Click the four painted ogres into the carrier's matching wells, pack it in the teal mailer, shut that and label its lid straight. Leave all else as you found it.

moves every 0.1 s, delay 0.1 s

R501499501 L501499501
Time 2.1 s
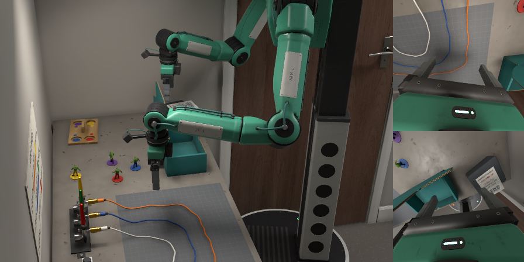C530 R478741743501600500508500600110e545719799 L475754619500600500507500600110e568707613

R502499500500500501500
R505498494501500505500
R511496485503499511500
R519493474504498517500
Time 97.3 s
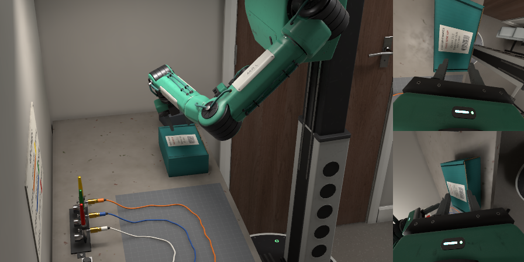C530 R514754721427567484565574514040e632685769 L490748691527595519594470518050e522691600

hold
hold
hold
hold
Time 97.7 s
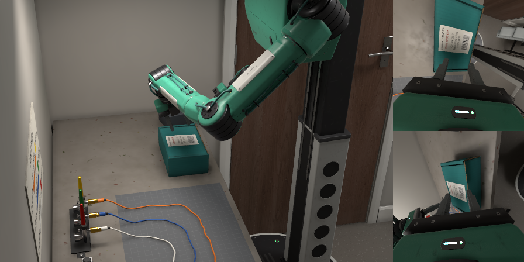C530 R514754721427567484565574514040e632685769 L490748691527595519594470518050e522691600

hold
hold
hold
hold
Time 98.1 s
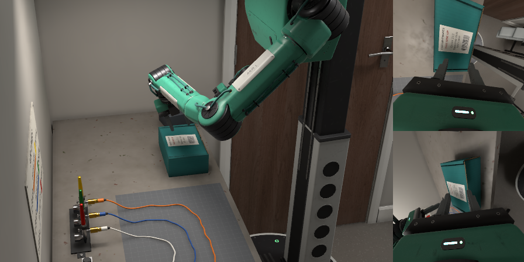C530 R514754721427567484565574514040e632685769 L490748691527595519594470518050e522691600

done
